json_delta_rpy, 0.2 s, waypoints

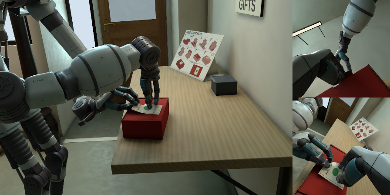R 647 -74 115, 1 -6 -100, 7 100 -5, 22, tips 22 37 154, 30 79 155, 6 80 154. L 575 -69 106, 96 -5 -27, -27 2 -96, 0, tips 22 -51 153, 30 -66 155, 6 -67 154. Base. Camera 828 -1035 517, -19 91 -36, 98 18 -7

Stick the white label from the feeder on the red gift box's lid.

{"right": {"position": {"x": -1.8, "y": 2.6, "z": -20.0}, "rotation": {"roll": 0.3, "pitch": -0.3, "yaw": 0.0}, "thumb": {"thumb_x": 0.1, "thumb_y": 0.0, "thumb_z": 0.0}}, "left": {"position": {"x": -0.9, "y": -1.4, "z": -2.9}, "rotation": {"roll": 0.0, "pitch": 0.1, "yaw": 0.0}, "thumb": {"thumb_x": 1.0, "thumb_y": -7.8, "thumb_z": -2.8}, "index": {"index_x": -0.3, "index_y": 5.1, "index_z": -1.9}, "middle": {"middle_x": 0.5, "middle_y": 3.1, "middle_z": -1.2}}, "base": {"forward": 0.1, "left": 0.1, "turn_left": 0.0}}
